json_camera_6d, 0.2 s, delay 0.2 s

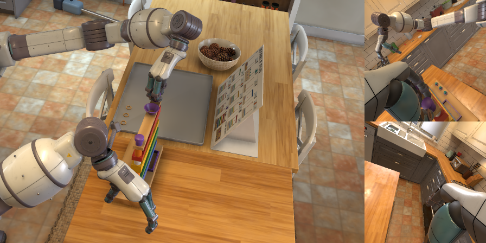R -140 240 1317, -12 75 66, 84 42 -33, 119, tips 21 -14 152, 30 130 154, 6 130 155. L -83 -96 1688, -13 76 64, 43 -54 72, 19, tips 22 -36 153, 34 -79 155, 8 -70 154. Base. Camera 1345, 12 -75 -65
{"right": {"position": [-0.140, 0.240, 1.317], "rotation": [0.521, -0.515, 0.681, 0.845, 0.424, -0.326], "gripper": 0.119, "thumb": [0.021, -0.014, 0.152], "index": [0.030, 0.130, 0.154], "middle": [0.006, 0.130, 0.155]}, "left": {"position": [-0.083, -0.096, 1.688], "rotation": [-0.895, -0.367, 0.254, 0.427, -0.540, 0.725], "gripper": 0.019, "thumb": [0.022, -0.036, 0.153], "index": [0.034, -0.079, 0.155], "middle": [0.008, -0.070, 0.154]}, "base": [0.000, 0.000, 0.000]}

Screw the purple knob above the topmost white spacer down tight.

{"right": {"position": [-0.140, 0.239, 1.317], "rotation": [0.521, -0.517, 0.680, 0.845, 0.424, -0.326], "gripper": 0.119, "thumb": [0.021, -0.014, 0.152], "index": [0.030, 0.130, 0.154], "middle": [0.006, 0.130, 0.155]}, "left": {"position": [-0.084, -0.096, 1.688], "rotation": [-0.895, -0.368, 0.253, 0.427, -0.543, 0.723], "gripper": 0.026, "thumb": [0.022, -0.032, 0.153], "index": [0.034, -0.084, 0.155], "middle": [0.008, -0.076, 0.154]}, "base": [0.000, 0.000, 0.000]}
